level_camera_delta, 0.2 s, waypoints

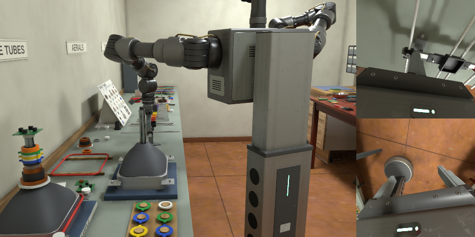R 516 203 1733, 0 100 0, 88 -1 47, 110. L -156 410 1578, -1 100 -1, -2 1 100, 0. Base. Camera 516, 0 23 97, 100 2 0

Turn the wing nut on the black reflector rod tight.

R500500499 L520499498500500500500 B500500500
